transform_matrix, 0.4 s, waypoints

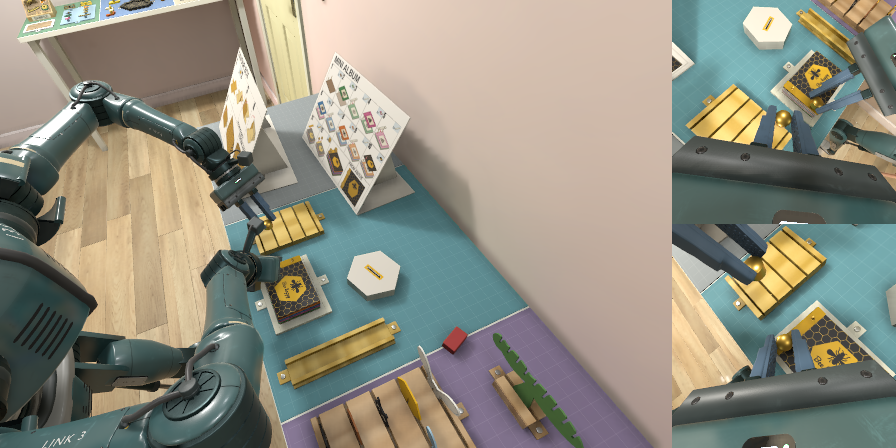R 436 74 63, 32 54 -78, 86 -50 1, 22. L 466 156 110, 33 -59 -74, -87 -50 0, 22. Base. Camera 440 -427 711, 21 63 -75, 92 -39 -7
right matrix: 0.390 0.863 0.321 0.436 0.676 -0.505 0.537 0.074 0.625 0.007 -0.781 0.063; gripper: 0.022
left matrix: 0.369 -0.867 0.335 0.466 -0.639 -0.498 -0.587 0.156 0.675 0.003 -0.738 0.110; gripper: 0.022
base: 0.000 0.000 0.000

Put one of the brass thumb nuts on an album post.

right matrix: 0.391 0.863 0.320 0.436 0.676 -0.505 0.537 0.073 0.625 0.006 -0.781 0.066; gripper: 0.019
left matrix: 0.369 -0.867 0.335 0.466 -0.639 -0.498 -0.587 0.156 0.675 0.003 -0.737 0.110; gripper: 0.019
